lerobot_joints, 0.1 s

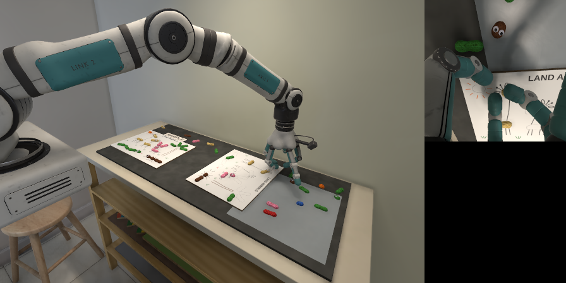R joints 29 64 54 -2 58 -146, 688 -364 45, 3 -6 -100, -47 88 -7, 20, tips 0 -18 132, 112 -37 129, 11 15 133, -11 15 133, -109 -35 133. Torso joints 669. Base. Camera -5 -543 453, 74 52 -43, 58 -81 3
{"j1.pos": 29.4, "j2.pos": 64.1, "j3.pos": 54.3, "j4.pos": -2.5, "j5.pos": 58.1, "j6.pos": -146.0, "grip.pos": 13, "thumb_x.pos": 0.0, "thumb_y.pos": -18.1, "thumb_z.pos": 132.4, "index_x.pos": 112.3, "index_y.pos": -36.8, "index_z.pos": 129.2, "middle_x.pos": 10.7, "middle_y.pos": 14.6, "middle_z.pos": 133.2, "ring_x.pos": -11.1, "ring_y.pos": 14.9, "ring_z.pos": 133.0, "little_x.pos": -108.5, "little_y.pos": -34.9, "little_z.pos": 133.2, "t1.pos": 669.0, "forward.pos": 0.0, "left.pos": 0.0, "turn_left.pos": 0.0}

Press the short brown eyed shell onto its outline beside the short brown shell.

{"j1.pos": 32.7, "j2.pos": 71.6, "j3.pos": 41.3, "j4.pos": -0.8, "j5.pos": 64.7, "j6.pos": -157.3, "grip.pos": 13, "thumb_x.pos": 0.0, "thumb_y.pos": -18.2, "thumb_z.pos": 132.5, "index_x.pos": 112.5, "index_y.pos": -37.0, "index_z.pos": 129.0, "middle_x.pos": 10.5, "middle_y.pos": 14.7, "middle_z.pos": 133.3, "ring_x.pos": -11.0, "ring_y.pos": 14.6, "ring_z.pos": 132.8, "little_x.pos": -112.2, "little_y.pos": -36.0, "little_z.pos": 129.5, "t1.pos": 669.0, "forward.pos": 0.0, "left.pos": 0.0, "turn_left.pos": 0.0}
